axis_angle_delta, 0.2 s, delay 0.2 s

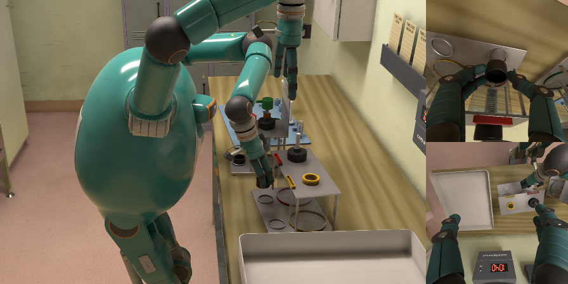R 342 -352 450, 0 0 -100, 0 100 0, 126, tips 0 -75 146, 12 74 147, -12 74 147. L 323 -158 91, 32 8 -94, -25 97 0, 33, tips 0 25 145, 12 -25 146, -12 -24 146. Base. Camera 128 -1537 868, 3 90 -43, 100 -4 0

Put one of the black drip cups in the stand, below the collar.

right position: 0.0 0.0 0.0
left position: 1.3 0.3 -3.1; rotation: -0.04 -0.04 -1.00 7.5; gripper: 1.8; thumb: 0.0 -0.7 -0.2; index: 0.0 0.6 -0.2; middle: 0.0 0.5 -0.1
base: 0.0 0.0 0.0
